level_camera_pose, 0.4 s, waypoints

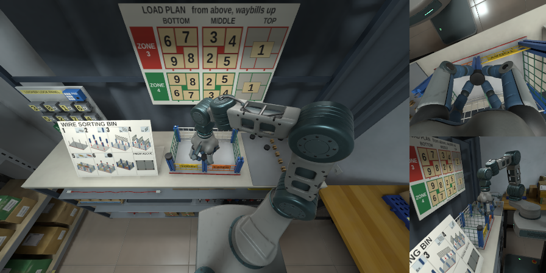R -1 541 342, 0 100 0, -40 0 92, 32, tips 0 -26 157, 25 0 157, 0 25 157, -26 0 157. Base. Camera 1552, 0 76 65, 100 0 0
R500635336500600500460500592032t500500500i500500500m500500500r500500500 B500500500

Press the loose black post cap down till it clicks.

R500635336500600500460500592040t500497500i505500500m500504500r496500500
